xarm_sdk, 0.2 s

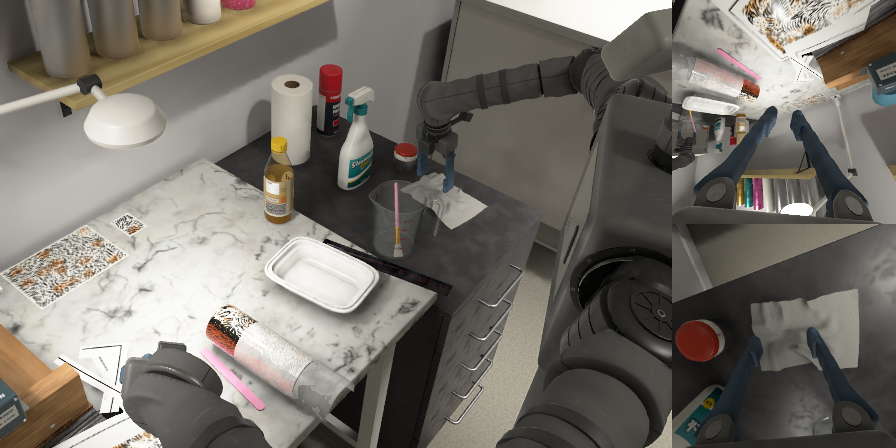R 388 -612 46, -8 -19 -98, -90 44 -1, 71. L 581 319 287, 47 -53 -71, 86 45 24, 22. Camera 201 778 1047, 23 -72 -65, -93 -35 6
right.set_servo_cartesian([387.8, -611.8, 46.1, -179.4, -12.2, -116.4])
right.set_gripper_position(486)
left.set_servo_cartesian([581.2, 319.1, 287.2, 161.3, 41.8, 105.1])
left.set_gripper_position(151)

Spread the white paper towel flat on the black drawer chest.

right.set_servo_cartesian([383.7, -609.3, 32.1, -179.9, -12.1, -120.8])
